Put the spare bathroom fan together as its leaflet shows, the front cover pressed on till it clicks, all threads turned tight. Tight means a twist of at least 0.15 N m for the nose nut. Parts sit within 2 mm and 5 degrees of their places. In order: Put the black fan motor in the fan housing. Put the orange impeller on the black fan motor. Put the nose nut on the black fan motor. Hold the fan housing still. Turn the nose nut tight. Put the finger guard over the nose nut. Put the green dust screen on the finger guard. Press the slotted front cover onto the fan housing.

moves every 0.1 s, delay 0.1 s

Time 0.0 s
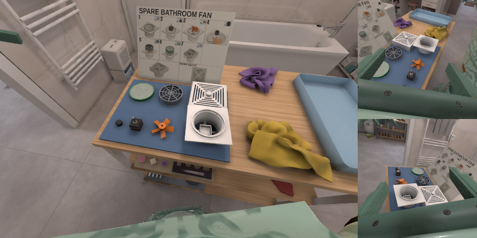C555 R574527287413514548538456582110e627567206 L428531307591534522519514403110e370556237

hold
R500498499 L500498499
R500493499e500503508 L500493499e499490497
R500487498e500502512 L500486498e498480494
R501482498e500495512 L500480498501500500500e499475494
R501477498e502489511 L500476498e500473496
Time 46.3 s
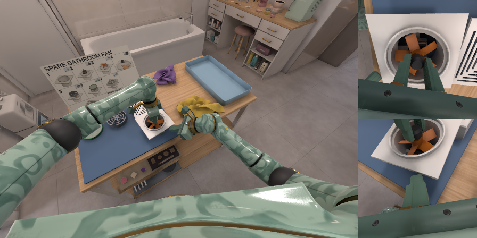C555 R493639336426562525532500595000e582604268 L473637345500600500471499596024e426575291

L501500499500558500500
L501500499499559500500
L501500499499559500500
L501500499499558500500
L501500499499559500500
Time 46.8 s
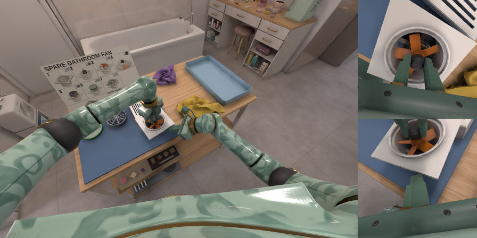C555 R493639336425562525532500595000e582604268 L473637346499600501570500571024e426575291

L501500499499558499500
L500500498499558499500
L500500498500558500500
L501500498500559500500
L500500499499558500500
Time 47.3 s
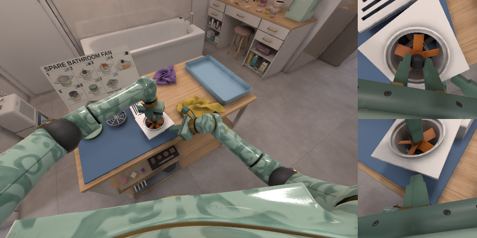C555 R493639336425562525532500595000e582604268 L474637345499600501596501473024e426575291

L500500499499555500500
L500500499500535500500
L500500499500513500500
hold
hold
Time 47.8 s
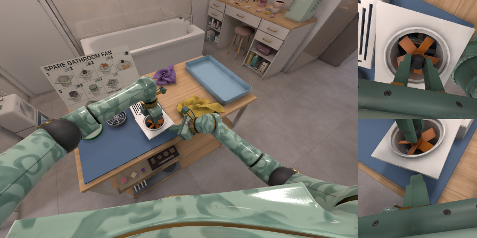C555 R493639336425562525532500595000e582604268 L474637345500600501561501421024e425575291

L500500499500500500510
L500500499500500500509
hold
L500499500
L500499500500496500500
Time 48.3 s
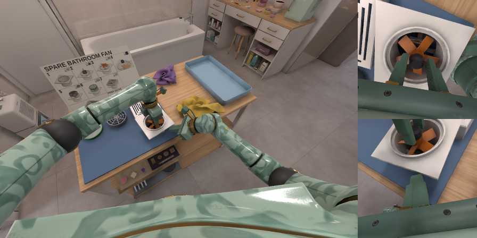C555 R493639336426562525532500595000e582604268 L474637345499600501561501421033e425575291

L500499500500476500500
L500499500500455500500
L500500500500445499500
L500500500500442500500
L499500500500441500500
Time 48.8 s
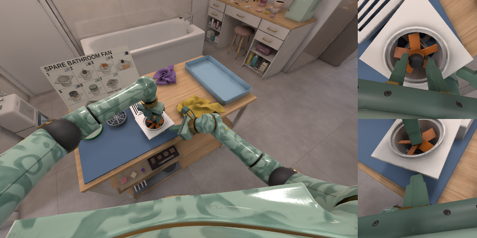C555 R493639336425562525532500595000e582604268 L474637345500600501597500474033e426575291

L500499500500441500500
L500500499500442500500
L500500499500441500500
L500499500500442500500
L499499500500441500500
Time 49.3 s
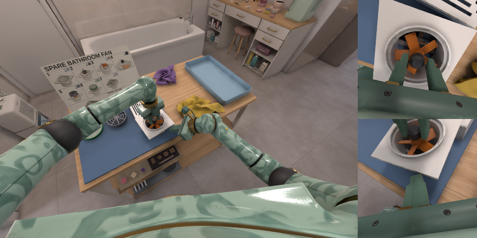C555 R493639336426562525532500595000e582604268 L474637345500600500568500573033e426575291

L500499500500441500500
L500500499500441500500
L500500499500442500500e498497501
L500500499500442500500
L500499500500442500500
